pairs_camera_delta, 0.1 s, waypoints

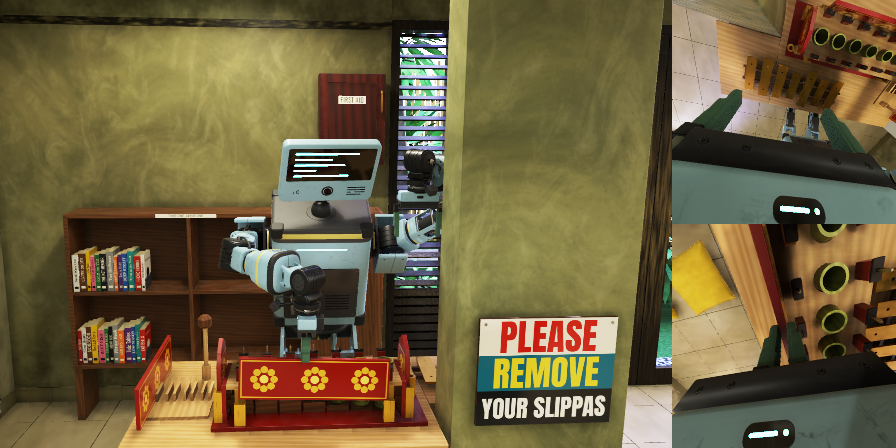R -80 349 1539, -4 98 18, -7 -19 98, 11. L 237 25 1706, -1 99 17, -100 0 -7, 110. Base. Camera 1538, 1 -99 -17

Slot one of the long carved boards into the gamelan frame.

R: position x=+3 y=+6 z=+1 rotation rx=-0.2 ry=-0.1 rz=+0.0 grip=-10 | L: position x=+0 y=+0 z=+0 rotation rx=-0.1 ry=+0.0 rz=+0.0 | base forward=+0 left=+0 turn_left=+0.0
